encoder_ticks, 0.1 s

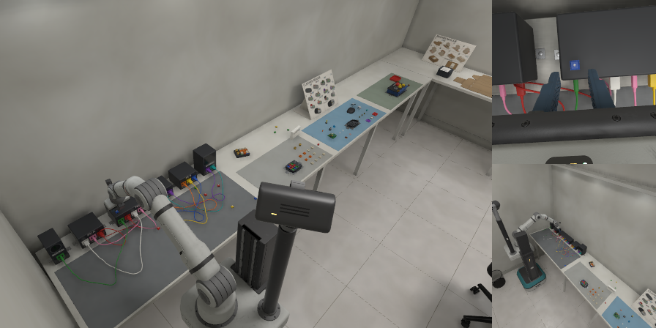R joints 89 54 76 -2 25 2, 77 -747 144, 0 -42 -91, -100 -1 0, 35. Torso joints 584. Base. Camera 422 421 1419, -56 -50 -66, -70 71 6
3055,2664,2913,2029,2331,2075,35,584,0,0,2048

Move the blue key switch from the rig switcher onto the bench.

3057,2709,2869,2037,2329,2060,25,584,0,0,2048
